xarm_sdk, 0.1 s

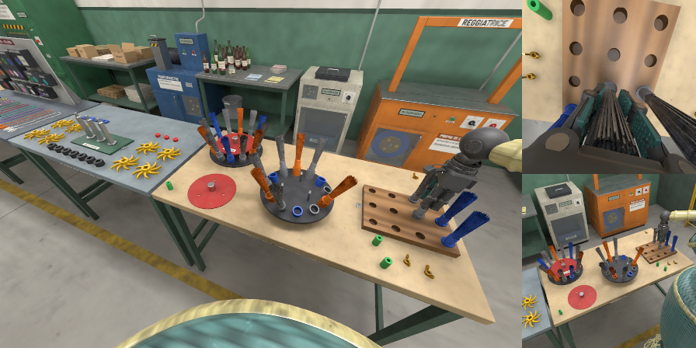R 710 -420 119, 0 0 -100, 97 -24 0, 26. Base. Camera 132 22 627, 72 21 -67, 28 -96 0
arm.set_servo_cartesian([709.8, -419.6, 118.7, 180.0, 0.0, 75.9])
arm.set_gripper_position(198)
base.move(0.0, 0.0, 0.0)

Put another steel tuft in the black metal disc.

arm.set_servo_cartesian([706.8, -416.4, 146.5, 179.8, -0.2, 76.4])
arm.set_gripper_position(2)
base.move(0.2, 0.0, 0.0)
